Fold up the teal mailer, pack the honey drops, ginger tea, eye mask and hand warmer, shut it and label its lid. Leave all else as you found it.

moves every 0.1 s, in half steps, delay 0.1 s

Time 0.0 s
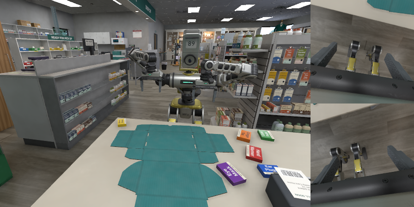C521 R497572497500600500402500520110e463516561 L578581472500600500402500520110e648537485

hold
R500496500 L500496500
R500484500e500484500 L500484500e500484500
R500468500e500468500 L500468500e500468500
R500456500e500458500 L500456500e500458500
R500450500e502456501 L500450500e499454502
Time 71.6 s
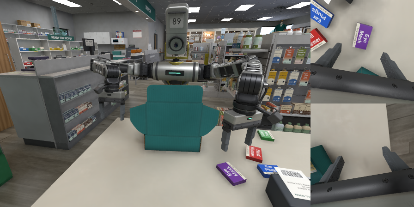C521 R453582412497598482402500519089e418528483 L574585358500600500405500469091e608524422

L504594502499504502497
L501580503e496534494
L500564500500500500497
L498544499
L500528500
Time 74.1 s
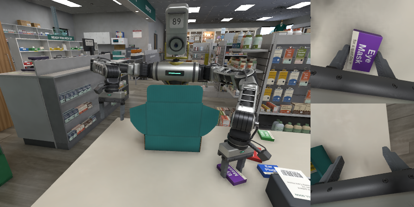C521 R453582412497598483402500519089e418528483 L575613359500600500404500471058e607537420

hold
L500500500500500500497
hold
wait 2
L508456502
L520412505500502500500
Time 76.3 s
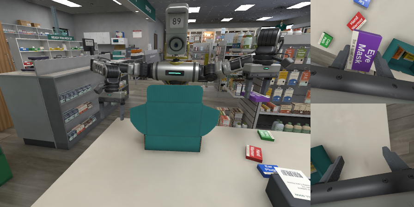C521 R453582412497598483402500519089e418528483 L599548398500600499400500496054e646512450

L415518557503512499500e485486490
L405548532502506501500e469488472
L399568516e456490459
L396576508502502501500e444492451
L395578507e435494446
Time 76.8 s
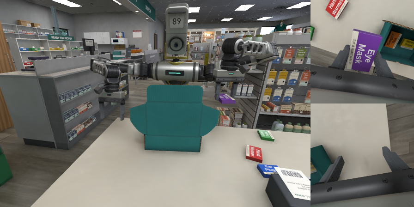C521 R453582412497598483402500519089e418528483 L574561407501600500400501503054e637508442

L395578507499502502500e427500445
L396578508499502502500e420506446
L395578510e412510449
L398580509501502503500e407518453
L414588508e417526460
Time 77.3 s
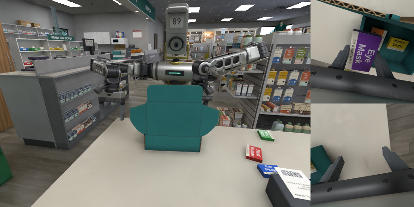C521 R453582412497598483402500519089e418528483 L549579409501600500400501504054e619509431

L436596505
L463598502
L486594502
L496566503
L499534502500500500515
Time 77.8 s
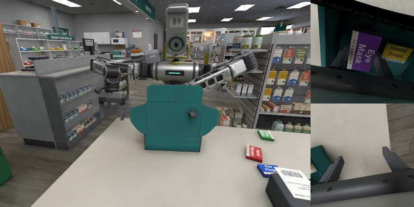C521 R453582411497598483402500519089e418528483 L538604410500600500400500505054e604519422

L497514501
hold
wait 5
L502500501
hold
hold
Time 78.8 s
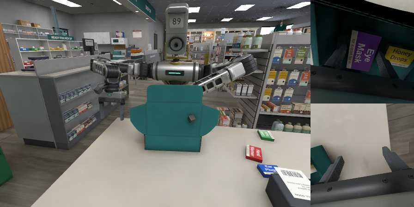C521 R453582412497598483402500519089e418528483 L538607410500600500400500505069e603522421

hold
L500452500
L504408502e520452518
L520404510500502500500e535450524
L541424520503506499504e551462527
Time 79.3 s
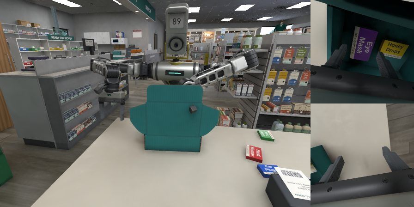C521 R453582412497598483402500519089e418528483 L539594410500600500400500505069e605516423

L572446530505508498500e576476532
L595462541507510499500e594490541
L604470546508512497500
L605474544508514497505
L605480535508514497500
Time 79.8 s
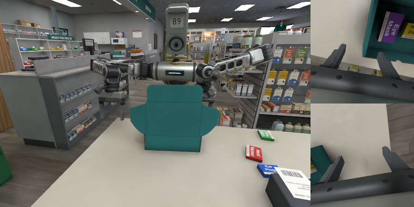C521 R453582412497598483402500519089e418528483 L565580421501600506401500516078e633512437

L605486522509514495504
L605500490509516495500e566532552
L602512463511518496504
L599518446512518494500
L592524438512518494503
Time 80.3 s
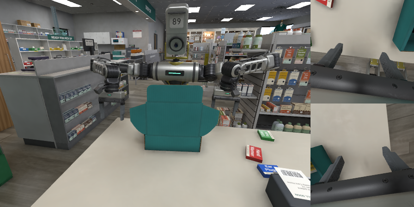C521 R453582412497598483402500519089e418528483 L593580417505599514405500531086e650521449

L575532423509518495500
L557540410509516495500e473500465
L546544400507514495500e457498451
L541542400506514496504e450504447
L535536419506512496500
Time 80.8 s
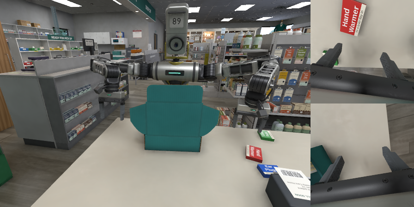C521 R453582412497598482402500519089e418528483 L607589396510597521410500544093e645523443

L524528441502510496500
L513516468
L505506489
hold
L499502497500500500500
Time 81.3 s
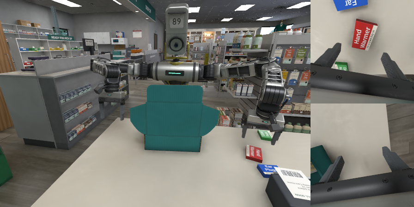C521 R453582412497598482402500519089e418528483 L612593386512597522413500549093e638525436

hold
L500500500
L502506501
L505536504
L506568505501500498497e504536495
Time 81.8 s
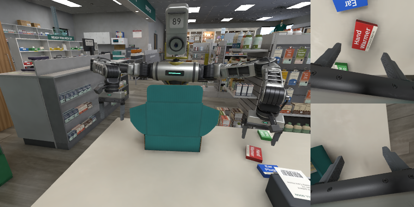C521 R453582412497598482402500519089e418528483 L612597386512597522413500549093e638527435

L506572505
L505560504500500500497
L503542504
L501528503499500502497
L501514503
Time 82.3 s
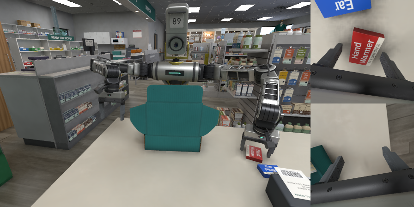C521 R453582412497598483402500519089e418528483 L613611387513596523413500549084e638533434

hold
hold
L498498499500500500497
hold
L500500500500500500497
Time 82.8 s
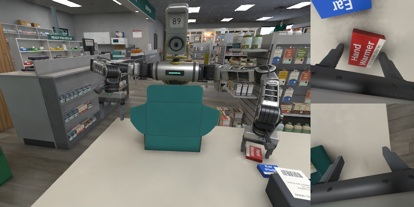C521 R453582412497598483402500519089e418528483 L613612387512597523413499549082e638534434

L500500500
L500500500500500500497
hold
L500500500500500500497
hold
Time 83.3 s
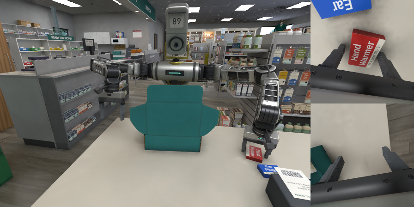C521 R453582412497598483402500519089e418528483 L613612387512597523413499549072e638534434

L500500500500500500497
hold
L500500500500500500497
hold
L500500500500500500497
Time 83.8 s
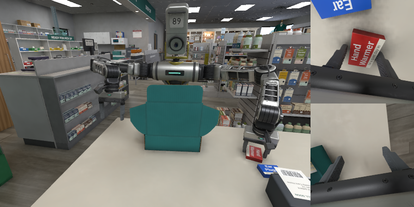C521 R453582412497598483402500519089e418528483 L613612387512597523413499549067e638534434

hold
L500500500500500500497
hold
L500500500500500500497
hold
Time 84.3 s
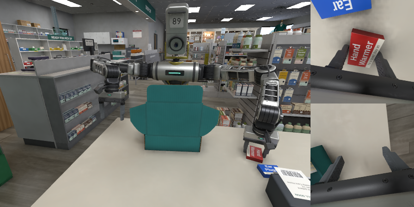C521 R453582412497598483402500519089e418528483 L613612387512597523413499549058e638534434

L500500500500500500497
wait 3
L501462507498494499500
L504426520496484498500
L511428547490462497500e551474551
L515448571487442496500e568486575
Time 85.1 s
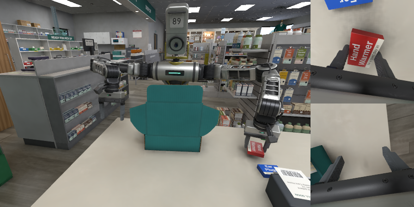C521 R453582412497598483402500519089e418528483 L613602390511597521408502540057e645530441

L508460579485432495500e566500580
L494462573484428497500
L466462552486426498500
L441462531487424498500
L430464522487424500500
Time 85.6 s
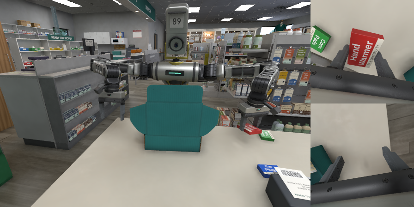C521 R454582412497598483402500519089e418528483 L610590408504599510404506474057e656530456

L426464520487426500500
L425462517488426501500e483470481
L422462514488424503500e476464475
L416462508488426506500e466458468
L411464501490430506500
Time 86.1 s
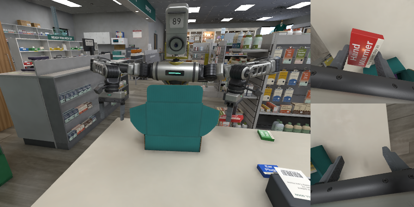C521 R453582411497598483402500519089e418528483 L589580413500600498444498417057e650522450

L423472498493442505500
L442480496494458504500
L470488497496476503500
hold
L500500500
